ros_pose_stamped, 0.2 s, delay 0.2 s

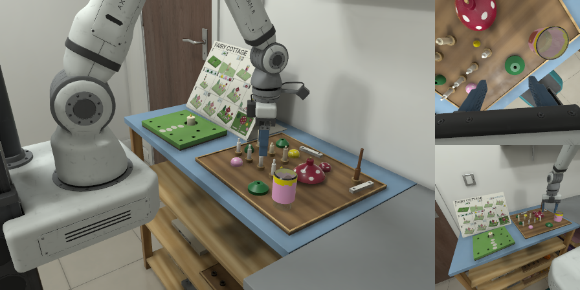R 464 -94 934, 0 1 -100, -65 -76 -1, 70. Base. Camera -125 -709 1342, 53 73 -44, 81 -58 1
pose: {position: {x: 0.4642, y: -0.0935, z: 0.9344}, orientation: {x: -0.937, y: 0.349, z: 0.000, w: 0.003}}
gripper: {position: 0.0702}
base: {forward: 0.0000, left: 0.0000, turn_left: 0.000}

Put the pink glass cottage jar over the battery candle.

pose: {position: {x: 0.4524, y: -0.1787, z: 0.9322}, orientation: {x: -0.907, y: 0.421, z: -0.001, w: 0.000}}
base: {forward: 0.0002, left: 0.0000, turn_left: 0.000}
